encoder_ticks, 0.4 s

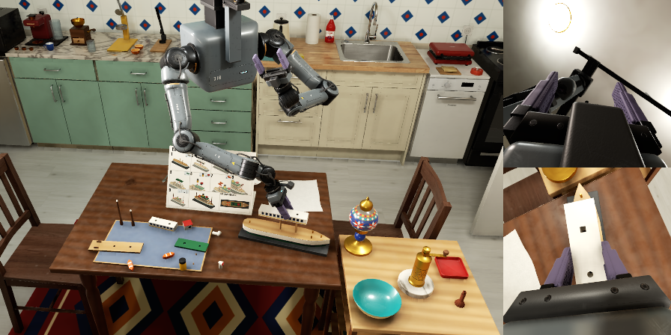R joints 35 14 -54 69 -38 -39 -132, 573 -3 164, 39 35 -86, 67 -75 0, 47. L joints 51 30 -71 116 44 37 -139, 384 -10 795, -12 -45 88, 78 50 37, 94. Torso joints 618. Base. Camera 1719 -909 1379, -70 44 -56, 52 85 1
2447,2212,1439,2830,1621,1607,550,47,2629,2391,1236,3373,2549,2464,467,94,618,0,0,2048

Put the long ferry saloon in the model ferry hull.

2447,2201,1419,2788,1655,1636,527,37,2629,2391,1236,3372,2549,2464,467,94,618,0,0,2048
